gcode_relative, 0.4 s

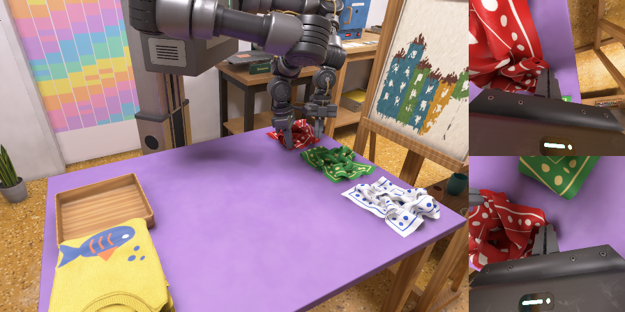R 383 29 816, 26 0 -96, 0 -100 0, 2. L 469 140 816, 7 -25 -97, 97 23 1, 2. Base. Camera 520 -915 1335, -30 80 -52, 94 35 0

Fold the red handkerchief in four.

T1 G91 G1 X-2.1 Y1.3 Z15.3 A-0.1 B0.0 C1.5 S5.6
T2 G91 G1 X-1.3 Y1.3 Z15.9 A-0.1 B0.3 C-0.9 S5.6
